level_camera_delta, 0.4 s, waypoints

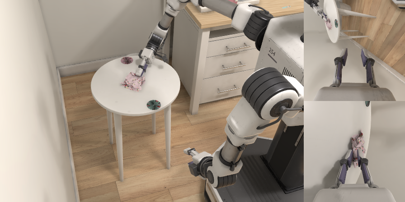R -61 1021 1252, -40 47 -79, -22 -88 -42, 15. L 138 926 668, -30 62 72, 32 78 -54, 40. Camera 1662, 0 70 72, 100 0 0

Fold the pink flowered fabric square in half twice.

R508478516503500498509 L500500500
